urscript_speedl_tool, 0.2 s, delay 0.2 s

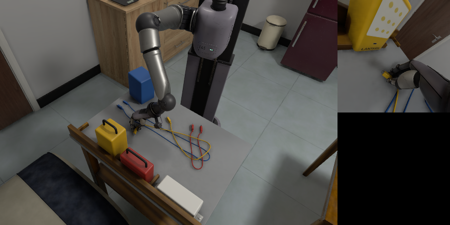R -78 774 611, -10 99 -11, -96 -7 28, 2, tips 14 39 104, 21 55 107, 6 54 107, -8 34 55. Base. Camera 788, 5 73 68, 100 -7 0

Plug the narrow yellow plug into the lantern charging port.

speedl(in_tool([0.011, 0.006, -0.103, 0.00, 0.00, 0.00]), a=5)
rq_move(255)
set_thumb([0.000, 0.000, 0.000])
set_index([0.000, 0.000, 0.000])
set_middle([0.000, 0.000, 0.000])
set_ring([0.000, 0.000, 0.000])
set_base([0.000, 0.000, 0.00])
